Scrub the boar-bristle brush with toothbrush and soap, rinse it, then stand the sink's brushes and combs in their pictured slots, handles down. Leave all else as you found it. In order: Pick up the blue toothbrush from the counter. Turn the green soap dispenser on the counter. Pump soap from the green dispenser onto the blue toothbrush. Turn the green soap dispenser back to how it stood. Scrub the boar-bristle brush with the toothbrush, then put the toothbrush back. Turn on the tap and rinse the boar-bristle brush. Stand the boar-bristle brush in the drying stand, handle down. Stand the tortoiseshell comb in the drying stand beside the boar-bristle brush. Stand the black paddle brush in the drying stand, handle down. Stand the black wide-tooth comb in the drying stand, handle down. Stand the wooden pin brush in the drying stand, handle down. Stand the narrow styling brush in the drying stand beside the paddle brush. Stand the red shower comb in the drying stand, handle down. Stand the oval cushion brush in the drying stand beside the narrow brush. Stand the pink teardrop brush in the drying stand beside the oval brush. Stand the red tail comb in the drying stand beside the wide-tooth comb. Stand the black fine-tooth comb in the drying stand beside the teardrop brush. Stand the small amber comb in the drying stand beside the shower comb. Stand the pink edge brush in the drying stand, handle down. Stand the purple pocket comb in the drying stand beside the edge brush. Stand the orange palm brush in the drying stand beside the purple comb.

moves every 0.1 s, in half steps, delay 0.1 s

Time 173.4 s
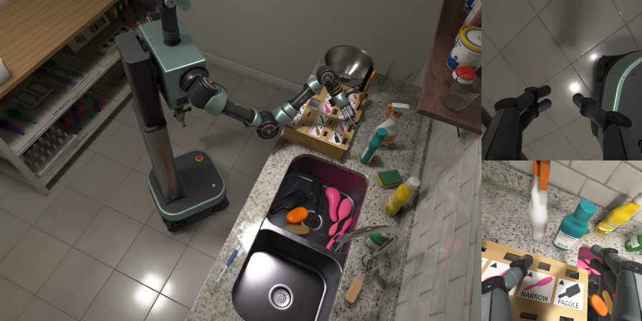C556 R638771481561571464484467407087t500447646i512552647m488552647e544781481 L424948620501599515543513411032t500525645i512476647m488477646e409814593

R470522390508474545500
R462528391510474543500
R455536396512474543500
R448554404512474543500
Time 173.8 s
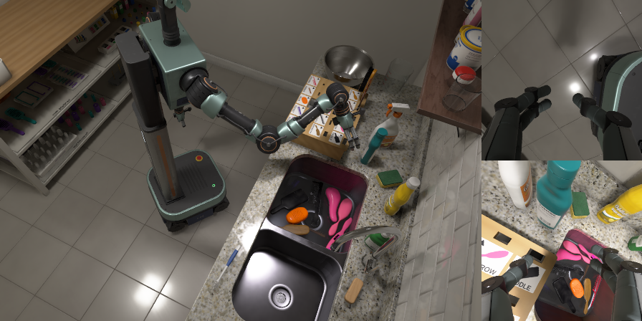C556 R631777458541589479511472405087t500447646i512552647m488552647e545772455 L424948620501599515543513411032t500525645i512476647m488477646e409814593

R443572421511476541500
R440596440509480541500
R442610462507486537500
R443622476504488534500
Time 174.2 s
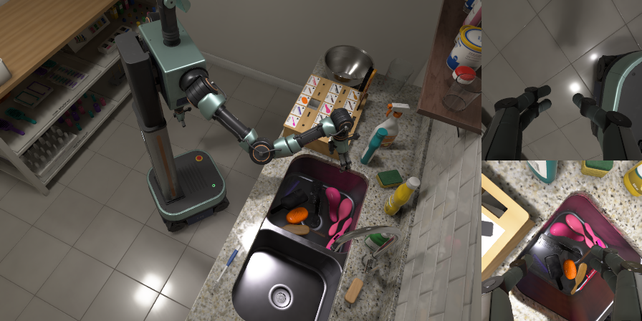C556 R620791444519598489531484406088t500447646i512552647m488552647e538767438 L424948620501599515543514411032t500525645i512476647m488477646e409814593

R444624482501490528500
R443626486500492524500
R441628488500492522500
R441626490498492521500
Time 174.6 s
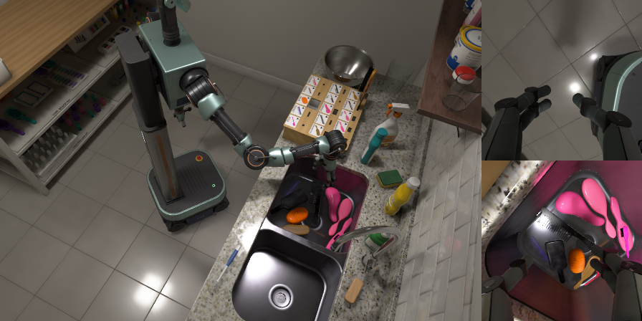C556 R607820439497600492541494409088t500447646i512552647m488552647e531773435 L424948620501599515543514411032t500525645i512476647m488477646e409814593

R442624492497492519500
R450604495498494513500
R461576497497496509500
R477538498499496504500
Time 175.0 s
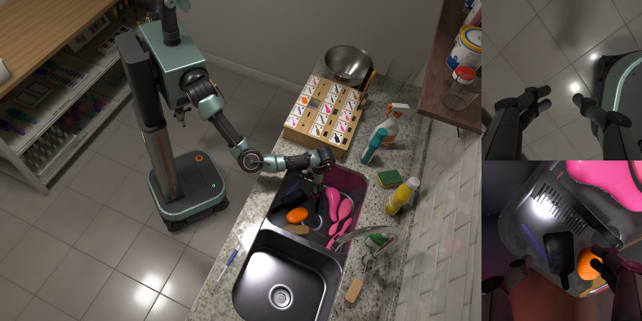C556 R596844438485599491546499411087t500447646i512552647m488552647e526781436 L424948620501599515543514411032t500525645i512476647m488477646e409814593

R490512500
R498498500500500500500
R498496500
hold
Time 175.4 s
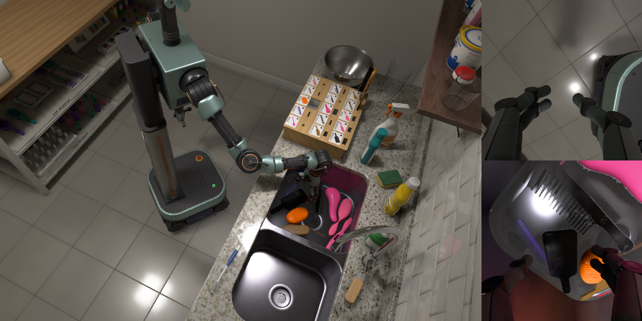C556 R594848438484598490547499412088t500447646i512552647m488552647e524783437 L424948620501599515543513411032t500525645i512476647m488477646e409814593

hold
hold
R498496502
hold
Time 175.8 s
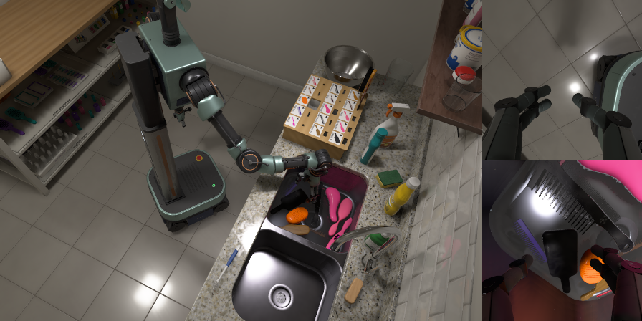C556 R594848438484598490547499411088t500447646i512552647m488552647e524783437 L424948620501599515543514411032t500525645i512476647m488477646e409814593

hold
hold
Rt500497500i500502500m500503500
Rt500496500i500504500m500504500
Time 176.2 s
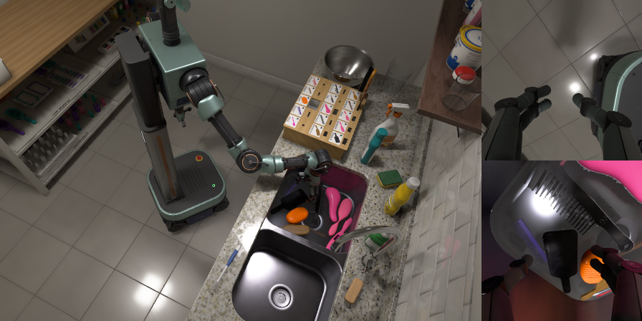C556 R594847438484598490547499411088t500447646i512552647m488552647e525783437 L424948620501599515543513411032t500525645i512476647m488477646e409814593

hold
hold
hold
hold
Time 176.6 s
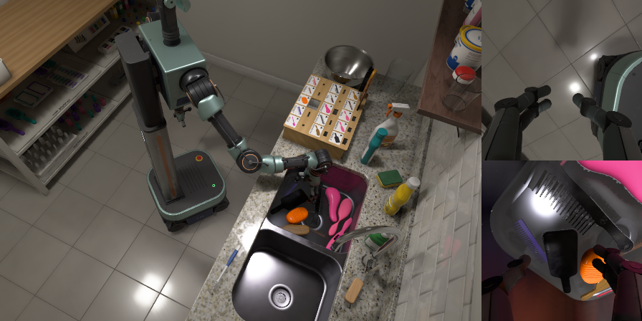C556 R594847438484598490547499411095t500443646i512556647m488555647e525783437 L424948620501599515543513411032t500525645i512476647m488477646e409814593

R498498500
R498514498500498502500
R498532498500496502500
R500548500499494504500
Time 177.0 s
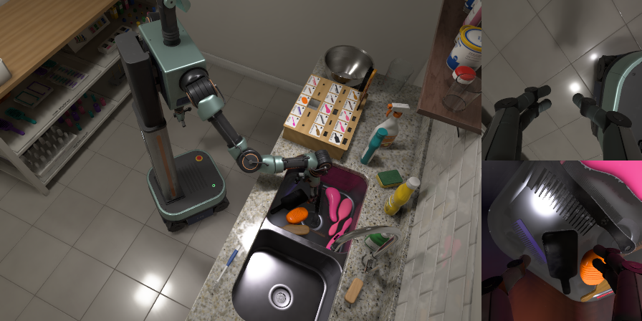C556 R594850438483598490547500412095t500443646i512556647m488555647e525784438 L424948620501599515543513411032t500525645i512476647m488477646e409814593

R500556500499494504500t500506500i500497500m500497500
R498544500t500508500i500496500m500495500
R498528498t500506500i500496500
R498510498t500502500i500495500m500495500
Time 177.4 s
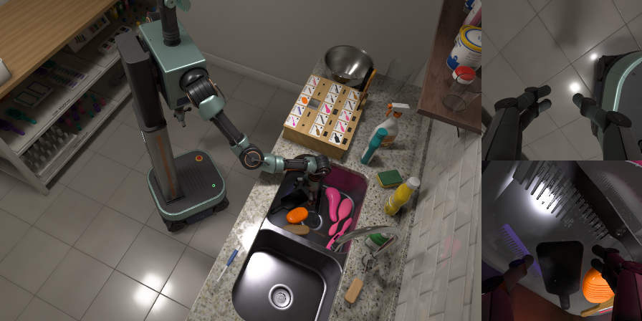C556 R594860438481598490550500413086t500449646i512553647m488552647e527787444 L424948620500599515543513411032t500525645i512476647m488477646e409814593

R498502500i500495500m500495500
Ri500495500m500495500
Rt500502500i500495500m500495500
Rt500503500i500495500m500495500
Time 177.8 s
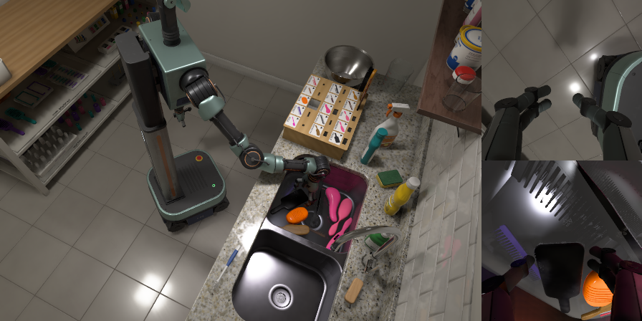C556 R594861438481598489550500413080t500450646i512548647m488547647e527787445 L424948620501599515543513411032t500525645i512476647m488477646e409814593

Rt500504500i500495500m500495500
Ri500495500m500495500
Rt500503500i500495500m500495500
Rt500503500i500499500m500495500
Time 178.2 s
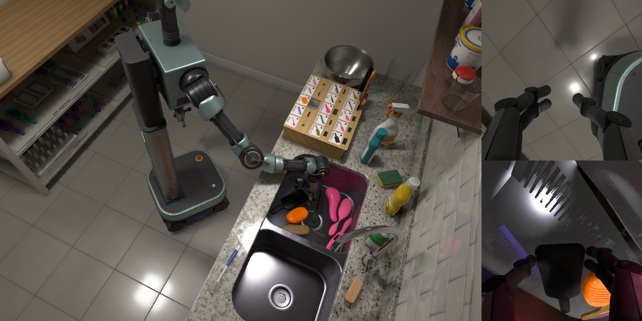C556 R594861438481598489550500413071t500453646i512542647m488541647e527787445 L424948620501599515543513411032t500525645i512476647m488477646e409814593

Rt500499500m500499500
Rt500508499i500494499m500494499
Rt500517498i500487498m500487498
Rt500525496i500481497m500481497
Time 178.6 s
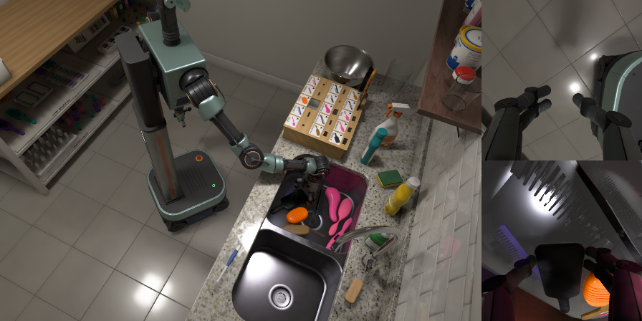C556 R594861438481598489550500413068t500455645i512540646m488540646e527787445 L424948620501599515543513411032t500525645i512476647m488477646e409814593

Rt500524496i500481497m500481497
Rt500524496i500481497m500480497
hold
hold
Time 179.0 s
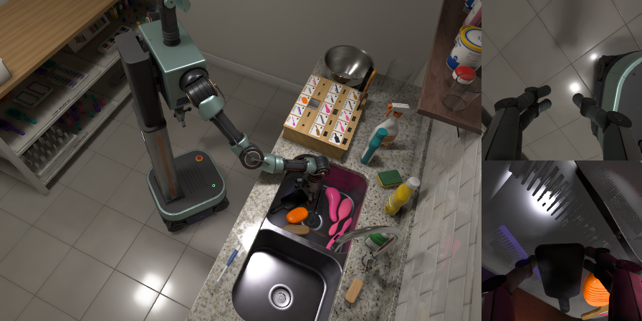C556 R594861438481598489550500413065t500456645i512539646m488539646e527787445 L424948620501599515543513411032t500525645i512476647m488477646e409814593

hold
R498482500
R498466500
R502444500
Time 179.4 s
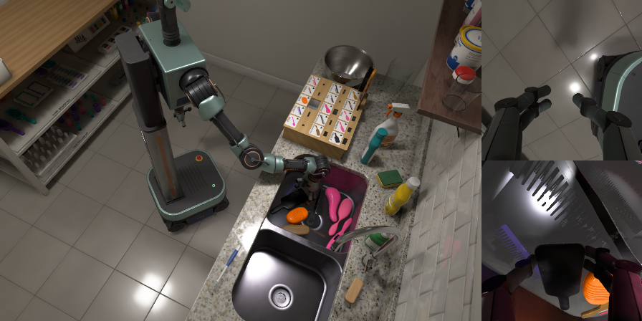C556 R594859438481598489550500413065t500456645i512539646m488539646e527787445 L424948620501599515543514411032t500525645i512476647m488477646e409814593

R509426503500502498500
R526400508498504490500
R543378513497508482500
R551366513496510476500
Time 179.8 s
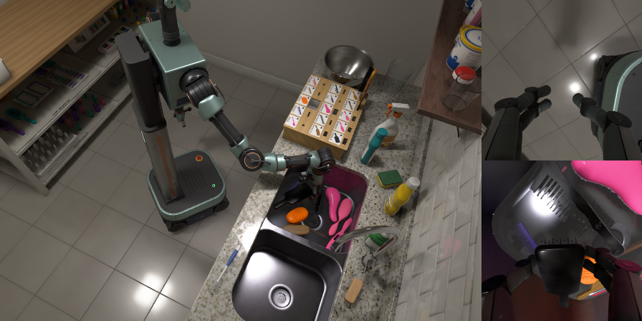C556 R598843438486598489548497412065t500456645i512539646m488539646e527783440 L424948620501599515543514411032t500525645i512476647m488477646e409814593

R552368515495512474500
R550366517495514472500
R546370518495514470500
R547370522492516465500
